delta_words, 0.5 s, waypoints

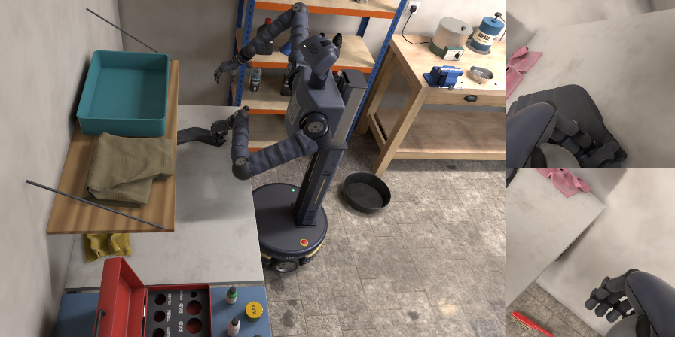R 16 1309 1834, -9 100 -2, -98 -9 -20, 55, tips 15 12 124, 21 82 125, 4 82 125, -13 82 122, -27 84 109. L 13 1386 1471, -1 100 0, 91 1 -42, 5, tips 15 -34 126, 21 -56 126, 4 -52 126, -13 -49 122, -28 -50 109. Base. Camera 2204, 10 73 68, 99 -13 0

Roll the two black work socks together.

R left 1t500500500i500500500m500501500r500500500l500499500 L down 1 tipaway 0 close 5t503469488i499516494m501505496r500501500l500500500 B500500500
